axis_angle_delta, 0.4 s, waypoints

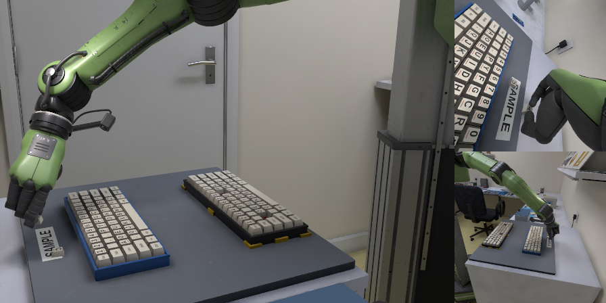R 184 -776 47, -4 -33 -94, 99 9 -7, 3, tips 18 33 107, 19 58 108, 7 44 69, -10 42 61. Base. Camera 890 -482 364, -96 1 -28, 1 100 1

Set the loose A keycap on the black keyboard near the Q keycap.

position: 9.5 0.1 0.4; rotation: -0.57 -0.11 -0.81 19.0; gripper: 0.0; thumb: 0.0 0.1 -0.1; index: 0.1 -0.4 -0.2; middle: 0.0 0.0 0.0; ring: 0.0 0.0 0.1
base: 0.0 0.0 0.0
